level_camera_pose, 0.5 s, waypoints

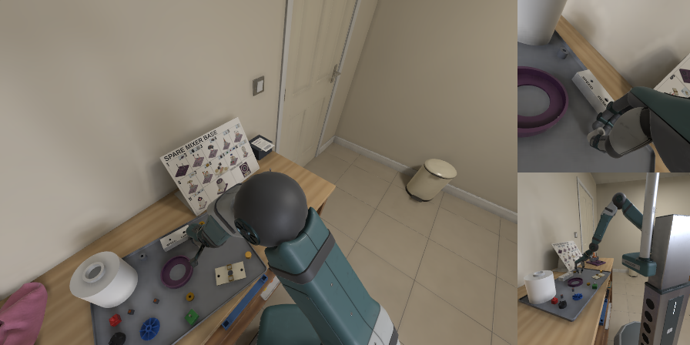R -226 733 342, -3 100 2, -76 -4 65, 7, tips 15 36 124, 24 57 125, 6 58 125. Base. Camera 780, 0 71 70, 100 0 0
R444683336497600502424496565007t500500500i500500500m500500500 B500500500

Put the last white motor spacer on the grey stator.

R463670353497600503439496579000t501510497i499495498m500496498 B500500501
